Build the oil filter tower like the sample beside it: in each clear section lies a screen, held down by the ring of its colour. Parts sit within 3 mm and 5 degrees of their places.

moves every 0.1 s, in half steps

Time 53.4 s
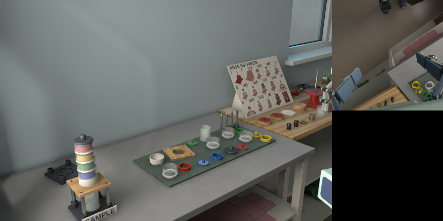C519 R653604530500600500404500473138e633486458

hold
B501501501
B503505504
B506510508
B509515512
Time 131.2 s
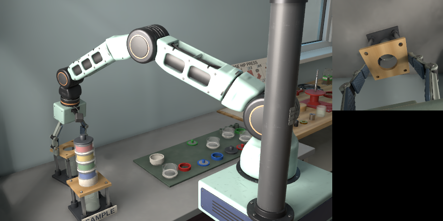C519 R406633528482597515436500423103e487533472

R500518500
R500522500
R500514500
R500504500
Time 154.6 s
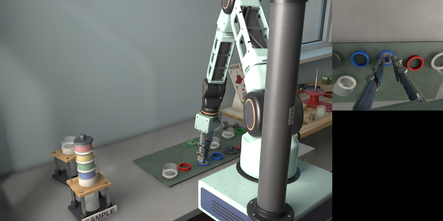C519 R531653542489599509437500422024e552506494

R500516500
R500510500
hold
hold
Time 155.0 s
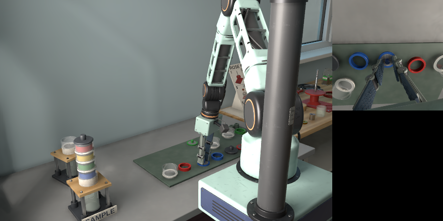C519 R531655542489599509437500422024e551508495

R499498502500500500485
hold
R500500500
hold
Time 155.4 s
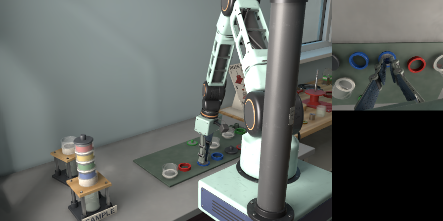C519 R531655542489599509437500422011e551508495

hold
hold
R500500500500500500497
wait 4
R496476500
R487450499
R460438495
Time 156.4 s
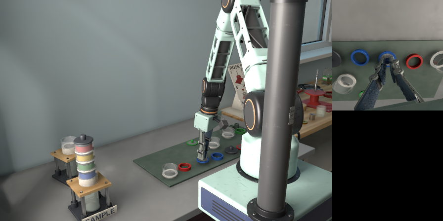C519 R530650542489599509437500422011e551504492

R434438491
R414440491
R408446490e444478459
R406448489
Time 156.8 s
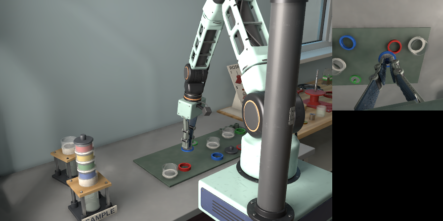C519 R513636540489599509437500422011e541498482

R408450490
R408450490
R405450491
R404454488
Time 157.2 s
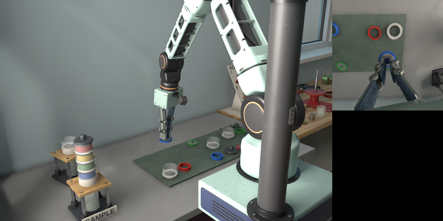C519 R492625537489599509437500422011e532496475

R404458488
R401462489
R399466490
R397472490
